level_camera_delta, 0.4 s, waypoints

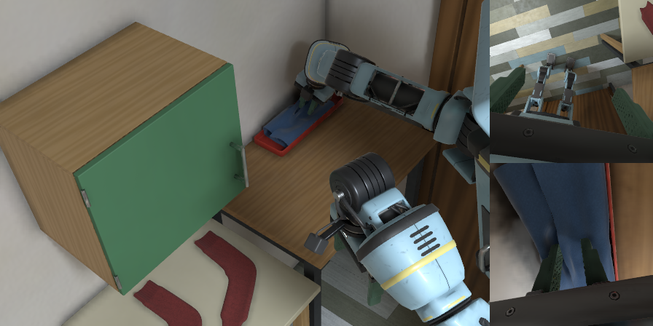R 89 1213 1501, -23 95 22, 72 32 -62, 25. L 114 853 619, 1 100 0, -34 0 94, 110. Base. Camera 1266, -6 69 72, 100 8 0

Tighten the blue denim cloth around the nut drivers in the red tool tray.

R499505501498500498493 L500500500 B500500500
